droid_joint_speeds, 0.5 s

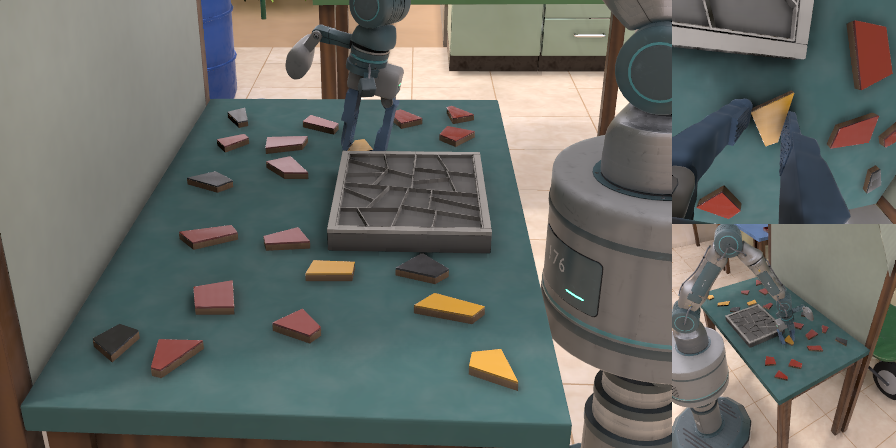R joints 50 28 121 9 19 69, 366 -376 20, 17 -12 -98, 79 -58 21, 40. Torso joints 140. Base. Camera 870 1006 604, -29 -85 -45, -94 33 -2

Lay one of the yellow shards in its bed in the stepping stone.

[-0.02, -0.20, 0.01, 0.08, 0.22, -0.40, 0.60, 0.000, 0.000, 0.000, 0.000]
